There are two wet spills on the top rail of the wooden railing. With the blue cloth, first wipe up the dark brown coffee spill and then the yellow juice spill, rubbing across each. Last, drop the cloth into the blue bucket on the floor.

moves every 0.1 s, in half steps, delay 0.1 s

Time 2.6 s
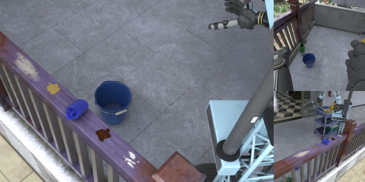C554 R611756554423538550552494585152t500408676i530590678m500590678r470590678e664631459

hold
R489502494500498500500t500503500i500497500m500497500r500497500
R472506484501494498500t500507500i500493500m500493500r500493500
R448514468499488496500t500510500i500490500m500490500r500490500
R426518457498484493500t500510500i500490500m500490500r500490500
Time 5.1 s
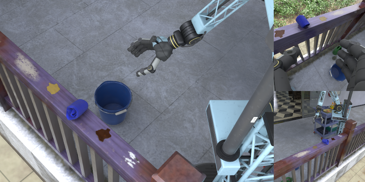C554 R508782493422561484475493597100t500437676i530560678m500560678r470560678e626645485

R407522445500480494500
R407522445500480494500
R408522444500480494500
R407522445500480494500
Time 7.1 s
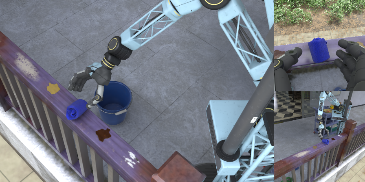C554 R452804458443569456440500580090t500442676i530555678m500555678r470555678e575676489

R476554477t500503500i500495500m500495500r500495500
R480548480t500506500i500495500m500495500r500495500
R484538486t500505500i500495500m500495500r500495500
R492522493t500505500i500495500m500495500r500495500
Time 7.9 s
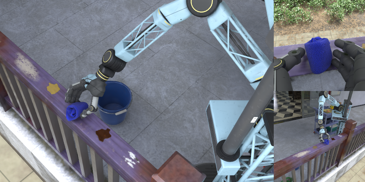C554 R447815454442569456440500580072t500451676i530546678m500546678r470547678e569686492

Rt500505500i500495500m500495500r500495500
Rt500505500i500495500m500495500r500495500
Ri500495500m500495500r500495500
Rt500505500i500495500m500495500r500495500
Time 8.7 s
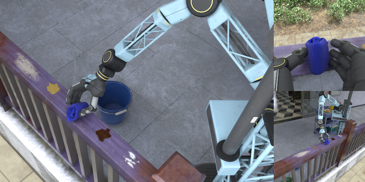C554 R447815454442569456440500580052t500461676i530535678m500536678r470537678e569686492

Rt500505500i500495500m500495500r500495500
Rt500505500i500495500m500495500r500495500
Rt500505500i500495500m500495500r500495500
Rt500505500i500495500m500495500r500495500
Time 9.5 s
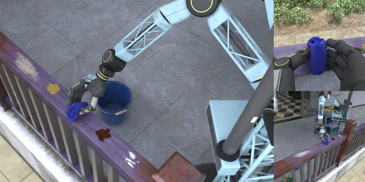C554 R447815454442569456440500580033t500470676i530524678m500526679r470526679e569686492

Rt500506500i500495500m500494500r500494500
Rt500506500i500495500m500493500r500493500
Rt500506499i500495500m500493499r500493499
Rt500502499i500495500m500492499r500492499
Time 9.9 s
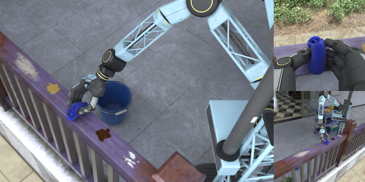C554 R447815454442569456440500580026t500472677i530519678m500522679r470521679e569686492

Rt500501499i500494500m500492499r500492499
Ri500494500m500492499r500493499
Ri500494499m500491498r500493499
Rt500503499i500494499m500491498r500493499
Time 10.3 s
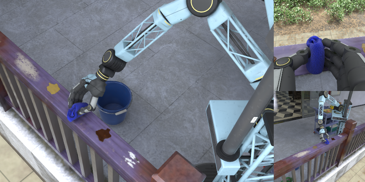C554 R447815454442569456440500580025t500470677i530513679m500518680r470516679e569686492

Rt500503499i500494499m500497498r500493499
Rt500503499i500495500r500493499
Rt500503499i500495500m500498499r500493499
Rt500503499i500494500r500492499
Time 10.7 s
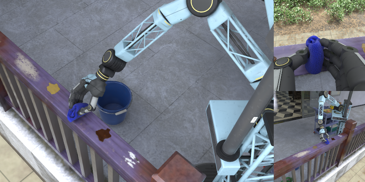C554 R447815454442569456440500580026t500468677i530508679m500517679r470512679e569686491

Rt500503499i500494499m500498499r500492499
Rt500503499r500491498
Rt500509497i500496498m500494498r500494497
Rt500516495i500494497m500491497r500492496
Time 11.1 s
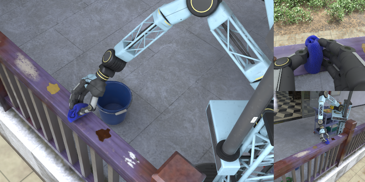C554 R447815454442569456440500580025t500468676i530504678m500516678r470508679e569686492

Rt500522493i500491495m500489496r500490494
Ri500492496r500490495
Rt500518494
hold
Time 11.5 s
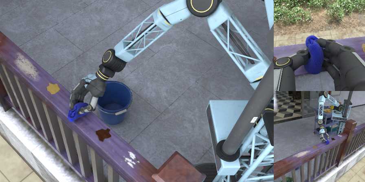C554 R447815454442569456440500580020t500472676i530502677m500515678r470507678e569686492

hold
hold
hold
R502486501504496501500
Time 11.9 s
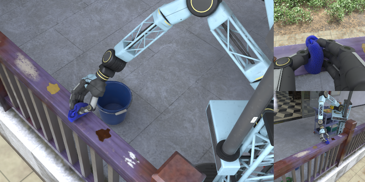C554 R447815454442569456440500580020t500472676i530502677m500515678r470507678e569686492

R503470499509490503500
R507454492517484506500
R514450484521480507500
R526454475524476509500
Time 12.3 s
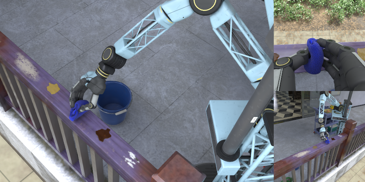C554 R448807452444571458432489573019t500472675i530502677m500515678r470507678e571678487

R537464469524476509500
R546474459524476509500
R550484456524476509500
R541490462519480507500
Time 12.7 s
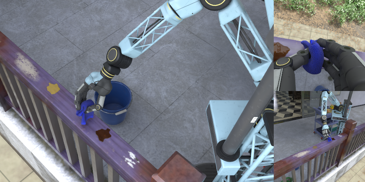C554 R457801445445575462422472557019t500473675i530502677m500515678r470506678e577669483

R530494475513486505500
R515496488
hold
R501500498
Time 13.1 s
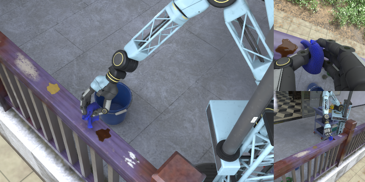C554 R461801441446576463420468550018t500473675i530502677m500515678r470506677e579667482

hold
hold
R506520494
R513542488502498501500
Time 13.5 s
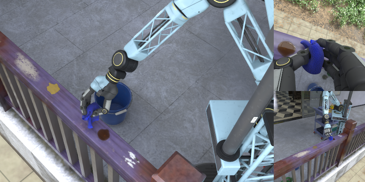C554 R462802441446576463420468550018t500473675i530502677m500515678r470506677e578668483

R517560483
R522562480
R528556474
R534542470500500500500
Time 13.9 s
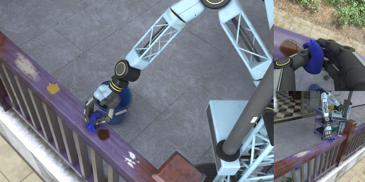C554 R466815436446576463420467550018t500473675i530502677m500515678r470506677e576678492

R543524462
R550514454
R552510451
R552510451
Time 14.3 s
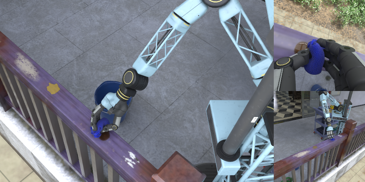C554 R475816429445576464420466550018t500474675i530502677m500516678r470508678e580681497

R552510451e515526531
R550510450e510530531
R541510451e500526519
R525510454r500489496e490518505
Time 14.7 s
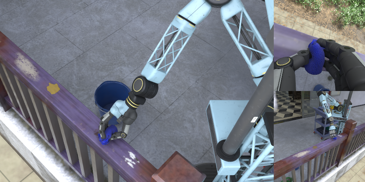C554 R484816420445576464420466550018t500475675i530502677m500516678r470509678e582684502

R494510475e481510493
R468510501e478502484
R453510524e480496480
R446508538e481494481
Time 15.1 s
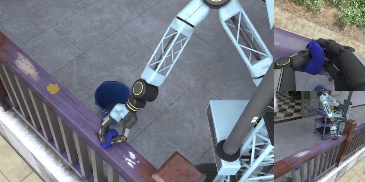C554 R480816418446576463420467550018t500474675i530502677m500516678r470506677e579684499

R445506548e481494481
R445508553m500489497e481496481
R448506551e483496481
R453506553
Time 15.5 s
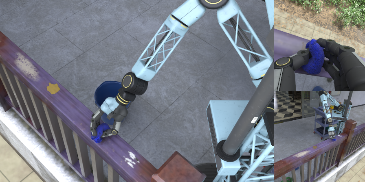C554 R470816427447576462419468550018t500474675i530501676m500515678r470506677e576681494

R473506552
R500506547
R528506523
R546506497
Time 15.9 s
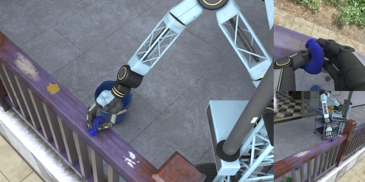C554 R469816435446576463420468550018t500474675i530501677m500515678r470506677e577680494

R554506473e530518541
R555504460e525516532
R551506452e517516525
R550506450e513518524
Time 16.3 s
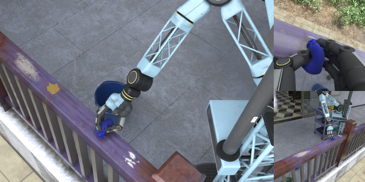C554 R479817429446576464420467550018t500474675i530501677m500516678r470507678e583683502

R549506447e508518520
R544506450e503518516
R519506460e490514503
R492506474e480506491
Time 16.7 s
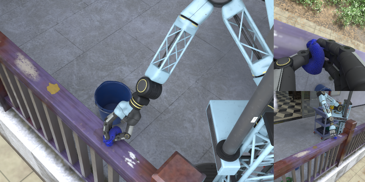C554 R487816419445575464420467550018t500474675i530501677m500516678r470507678e584686504

R468506501e477496481
R451506525e478490477
R445506542e481490476
R445506548e483490477
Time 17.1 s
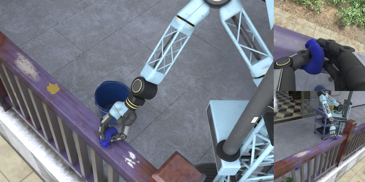C554 R479817422446576462420468550018t500474675i530501676m500515678r470506677e580683500

R446504551e482492479
R446504551e480492478
R451498548e485490478
R459488549
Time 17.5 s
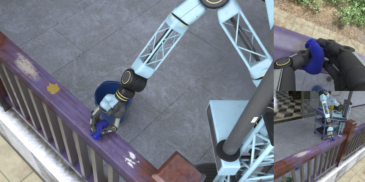C554 R468816433446576462420468550018t500474675i530501676m500515678r470506677e576680494

R479464552
R499440557
R520426569
R532430575
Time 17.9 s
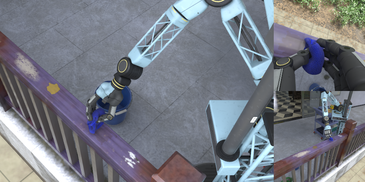C554 R468806443446576463420467550018t500474675i530501676m500515678r470506677e582669489

R531450568
R524468551
R512484526
hold
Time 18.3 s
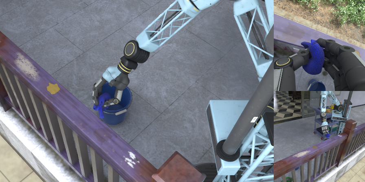C554 R473798454446576463420467550018t500474675i530501676m500515678r470506677e590663488

hold
hold
hold
hold
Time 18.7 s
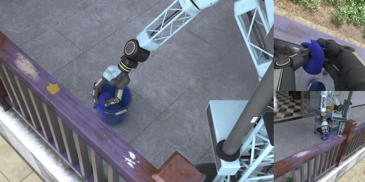C554 R473798454446576463420467550018t500474675i530501676m500515678r470506677e590663488

hold
hold
hold
hold
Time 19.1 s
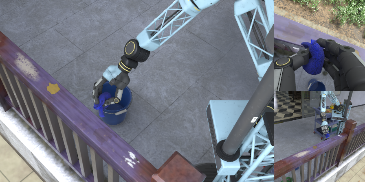C554 R473798454446576463420467550018t500474675i530501676m500515678r470506677e590663488

hold
hold
hold
hold
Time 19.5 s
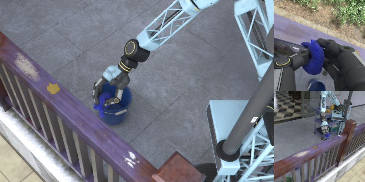C554 R473798454446576463420467550018t500474675i530501676m500515678r470506677e590663488

hold
hold
hold
hold
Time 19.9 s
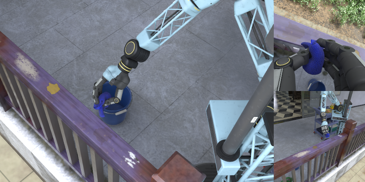C554 R473798454446576463420467550018t500474675i530501676m500515678r470506677e590663488

hold
R480500508501500503500
R455502518502502505500
R426506529506502508500e460528498
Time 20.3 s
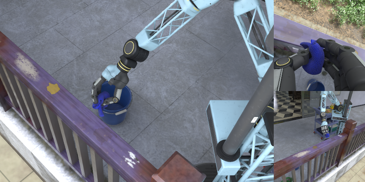C554 R469798456445575464421466550018t500474675i530501676m500515678r470506677e588664489

R405506534507502511500
R394506536509504512500
R394508541509504512500m500489496
R394508541510504512500
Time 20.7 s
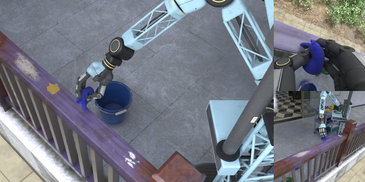C554 R445800465438572469425457549018t500474675i530502677m500516679r470506678e576673487

R397510539510504514500
R413522535507504511500
R435538534
R452550532502502505500
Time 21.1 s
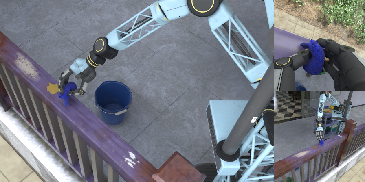C554 R429805472434570472428452549018t500474675i530502677m500516679r470506678e566685487

R464558530i500494497
R467558533
R466550535
R459532536502500501500
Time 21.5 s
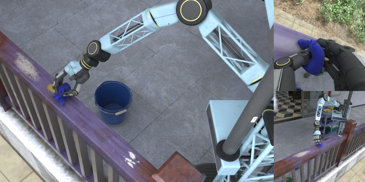C554 R421816479433569472428451549018t500475674i530502677m500516679r470506678e559698490

R455516543
R449514548
R447514547
R448512549e464550481
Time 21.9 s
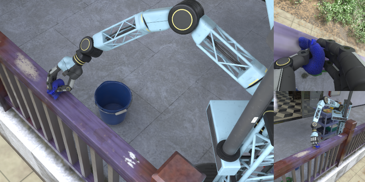C554 R411816488434570472428451549018t500475674i530501677m500516679r470506678e552705486

R447512547
R445512542
R449512529
R469512504
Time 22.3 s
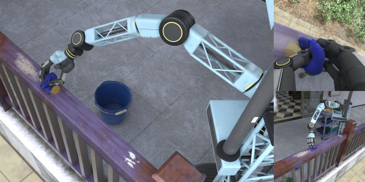C554 R402816495434570472428452549018t500475674i530501677m500516679r470506678e545716482

R493512478
R519512460
R537512450
R550508448
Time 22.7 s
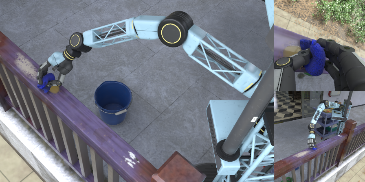C554 R404817490433570474429450549018t500476674i530502677m500516679r470507678e547711482

R554508449
R554508449
R553508453
R556508469
